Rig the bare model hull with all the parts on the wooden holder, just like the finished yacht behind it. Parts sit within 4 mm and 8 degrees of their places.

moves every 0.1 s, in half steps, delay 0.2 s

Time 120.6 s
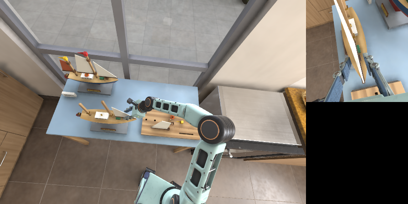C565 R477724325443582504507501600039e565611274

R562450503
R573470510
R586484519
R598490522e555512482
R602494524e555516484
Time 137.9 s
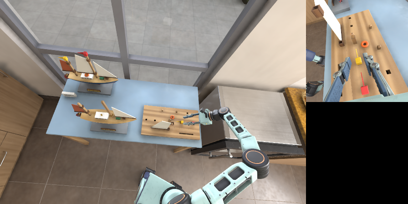C565 R583756328431572504506500600039e622657253

R488534501e498524506
R490524501
R494514500
hold
R502500500
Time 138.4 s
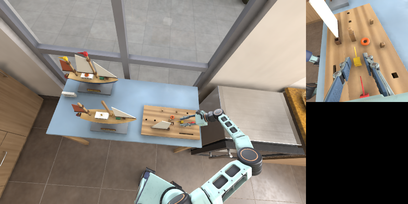C565 R580764328431572503506501600039e622663254

R502498500500500500461
hold
R500500500
hold
hold
hold
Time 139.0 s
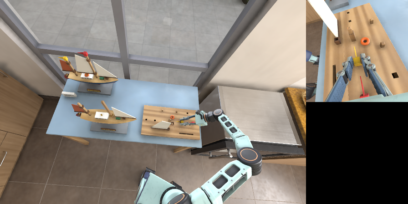C565 R580764328431572504506501600019e622662254

hold
hold
R500482500
R498462500
R488448503
